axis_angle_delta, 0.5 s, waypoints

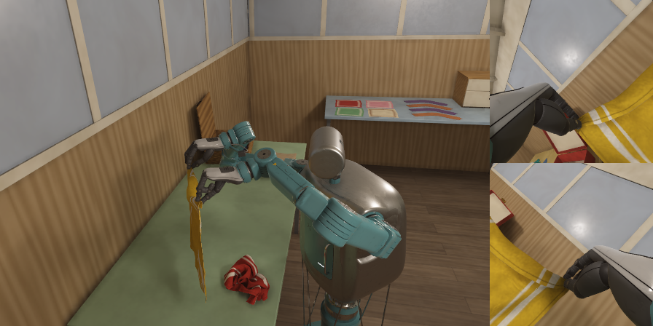R 542 -221 485, 59 -7 -81, 80 -9 59, 0, tips 15 46 122, 21 56 126, 2 51 124. L 573 23 493, 59 -7 -81, -80 10 -59, 0, tips 15 -39 125, 17 -52 126, 6 -45 63. Base. Camera 765 931 1040, -31 -85 -43, -93 36 -3

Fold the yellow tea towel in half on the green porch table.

right position: -3.1 2.3 0.2; rotation: 0.01 0.00 -1.00 2.3; thumb: 0.5 2.8 -1.7; index: -0.2 -2.5 -1.3; middle: 0.2 -0.9 -0.5
left position: -2.2 2.2 0.1; rotation: -0.02 -0.05 -1.00 2.3; gripper: 0.0; thumb: 0.5 -3.8 -2.2; index: 0.8 3.9 -2.5; middle: 0.0 0.0 0.0
